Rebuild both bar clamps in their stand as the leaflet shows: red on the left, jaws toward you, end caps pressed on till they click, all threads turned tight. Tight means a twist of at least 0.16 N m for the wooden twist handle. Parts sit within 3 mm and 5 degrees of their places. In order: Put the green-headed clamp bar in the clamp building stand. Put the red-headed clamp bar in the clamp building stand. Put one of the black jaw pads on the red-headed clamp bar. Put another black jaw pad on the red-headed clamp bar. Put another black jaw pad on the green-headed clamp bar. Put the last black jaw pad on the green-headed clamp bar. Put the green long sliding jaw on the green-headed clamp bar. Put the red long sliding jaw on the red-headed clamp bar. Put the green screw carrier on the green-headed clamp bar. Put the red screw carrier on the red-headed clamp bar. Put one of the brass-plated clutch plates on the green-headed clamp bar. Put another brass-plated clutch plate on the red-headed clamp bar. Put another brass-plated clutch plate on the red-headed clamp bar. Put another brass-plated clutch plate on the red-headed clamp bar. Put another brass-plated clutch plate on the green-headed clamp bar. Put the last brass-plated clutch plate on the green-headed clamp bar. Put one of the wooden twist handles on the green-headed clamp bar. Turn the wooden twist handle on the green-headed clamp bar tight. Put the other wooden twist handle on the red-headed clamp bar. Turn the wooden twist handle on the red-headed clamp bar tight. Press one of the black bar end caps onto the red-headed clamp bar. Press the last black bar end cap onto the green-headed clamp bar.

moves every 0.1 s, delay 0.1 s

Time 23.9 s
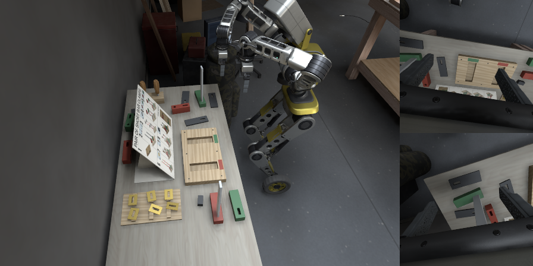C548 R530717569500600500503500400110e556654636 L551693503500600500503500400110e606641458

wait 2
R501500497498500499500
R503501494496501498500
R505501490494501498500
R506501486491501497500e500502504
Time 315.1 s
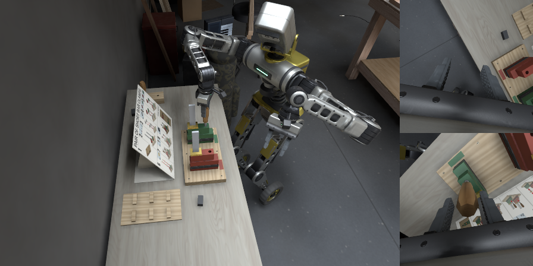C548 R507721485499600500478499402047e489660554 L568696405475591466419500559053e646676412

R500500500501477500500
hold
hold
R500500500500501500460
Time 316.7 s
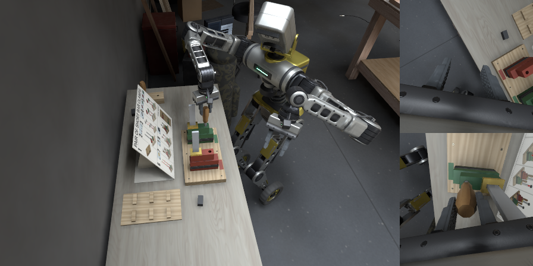C548 R507721485500600500405500469033e491655554 L568696405475591466419500559053e646676412

R500500500500559500500e508487498
R500500500500559500500
R500500500501559501500
R500500500501559500500e511485497
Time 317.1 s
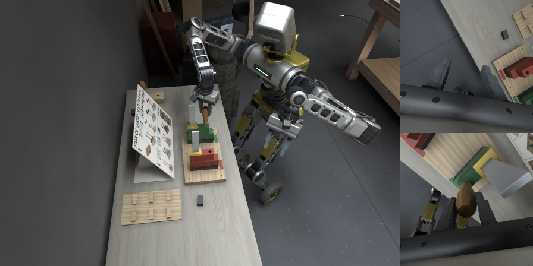C548 R507721485501600500416501554033e494650554 L568696405475591466419500559053e646676412

R500500501500559500500
R500500501500559500500
R500500500501559500500
R500500500501559500500
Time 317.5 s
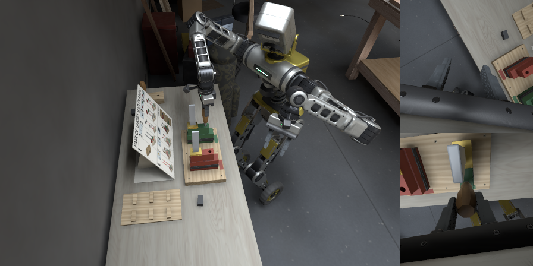C548 R507721485501600499488501599033e499644553 L568696405475591466419500559053e646676412

R500500501501559500500e516483494
R500500501501559500500
R500500500501559500500
R500500500501558500500
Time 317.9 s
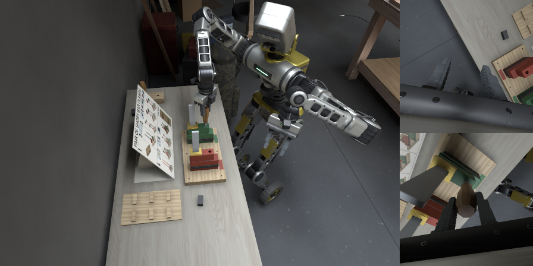C548 R507721484500600499569500572033e505637551 L568696405475591466419500559053e646676412

R500500500500553500500
R500501501501547500500e524485490
R500500501501537500500e534483485
R500500500500520500500
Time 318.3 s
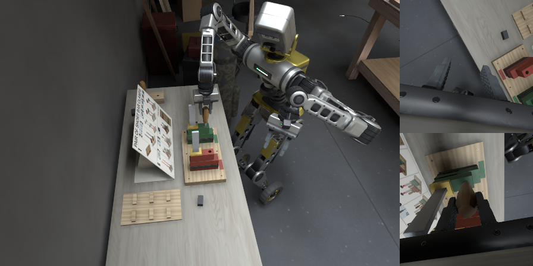C548 R507721484500600499600500505033e514631547 L568696405475591466419500559053e646676412

hold
hold
R500500500500500500500
hold
hold
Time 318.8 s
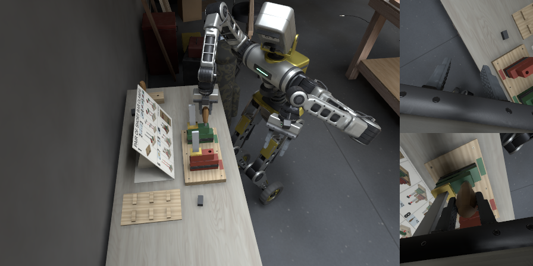C548 R507721484500600499600500494033e520628545 L568696405475591466419500559053e646676412

R500500500500500500514
hold
hold
hold
R500500500500490500500
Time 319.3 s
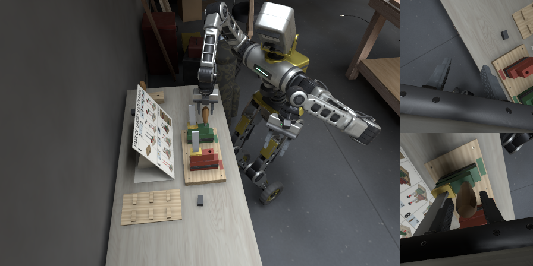C548 R507721484500600499600500494047e520628545 L568696405475591466419500559053e646676412

R500500500500468500500
R500500500500449500500
R500500500500442500500
R500500500500441500500e466523512
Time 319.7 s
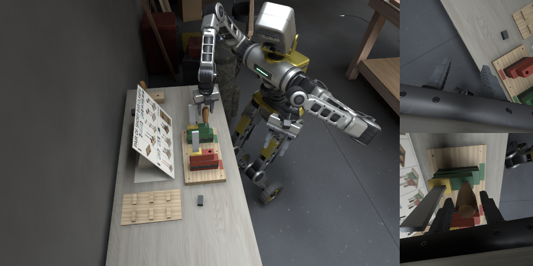C548 R507721484500600499593500536047e515630547 L568696405475591466419500559053e646676412

R500500500500441500500e465527512
R499501500500441500500
R500500500500441500500
R500500500500441500500
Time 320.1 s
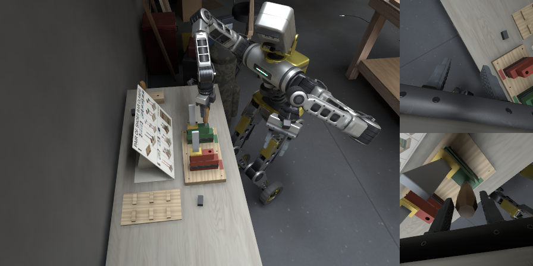C548 R507721485501600500531500595047e502640552 L568696405475591466419500559053e646676412

R500500500500441500500
R500500500500440500500
R500500500500440500500
R500501500500441500500e492512502
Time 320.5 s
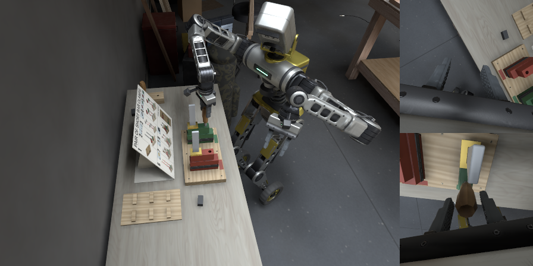C548 R507721485501600501446500584047e496647553 L568696405475591466419500559053e646676412

R500501500500441500500
R500500500500441500500
R500500500500441500500
R500500500500441500500e494511502
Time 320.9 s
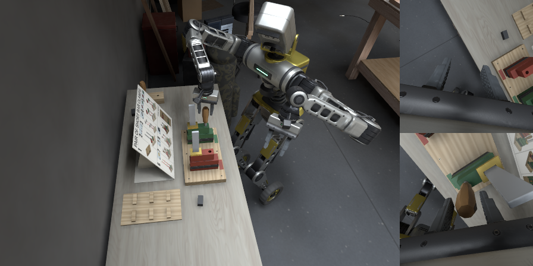C548 R507721485500600501401500511047e493653554 L568696405475591466419500559053e646676412

R501500500500440500500
R501500500500440499500
R500500500500441499500e496509501
R499500500500441500500
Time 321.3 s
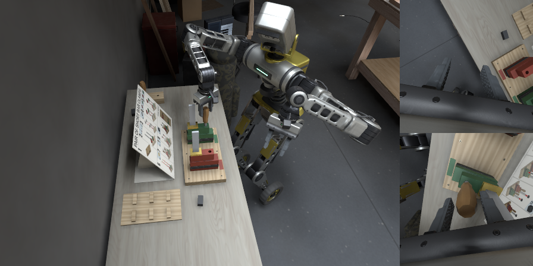C548 R507721485500600500429500429047e490659554 L568696405475591466419500559053e646676412

R500500500500440500500
R500500500500450500500
R499500500500473500500
R500500500
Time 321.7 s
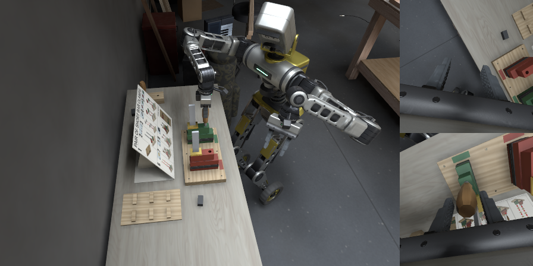C548 R507721485500600500505500400047e488663554 L568696405475591466419500559053e646676412

R500500500500499500500
hold
hold
R501500500500500500460
R501500500500500500460
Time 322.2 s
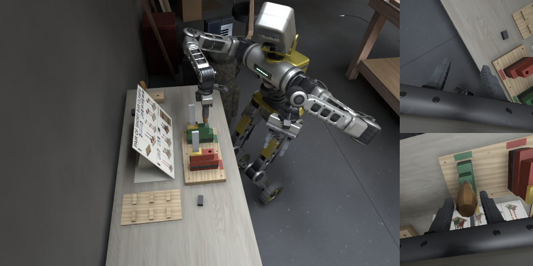C548 R507721485500600500512500401047e488663554 L568696405475591466419500559053e646676412

R500500500500500500460
R500500500500500500490
R500500500500510500490
R500501500500532500490e503492500
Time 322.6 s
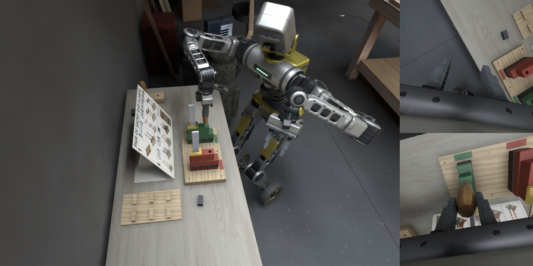C548 R507721485500600500512500401033e488663554 L568696405475591466419500559053e646676412

R500501500500551500500
R500501500500558500500
R500501500500559500500
R500501500500559500500e505488499
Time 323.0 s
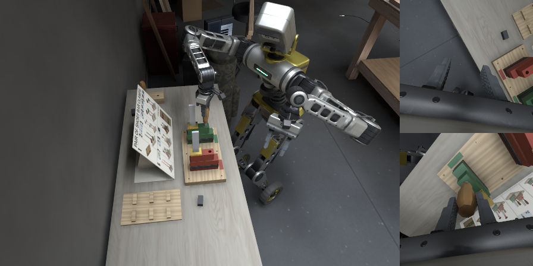C548 R507721485500600500450500413033e490660554 L568696405475591466419500559053e646676412

R500501500500559500500
R500501500500559500500
R500501500500559500500
R500501500500559500500e508486499
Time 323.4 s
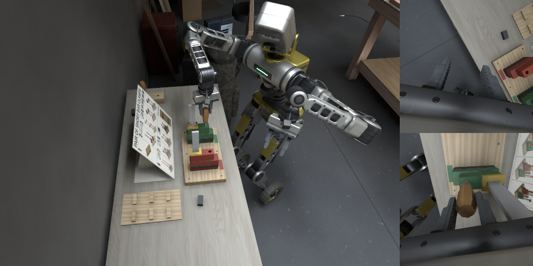C548 R507721485500600500401500483033e492655554 L568696405475591466419500559053e646676412

R500501500500559500500
R500501500500559500500
R500501500500559500500
R500501500500559500500e510485497
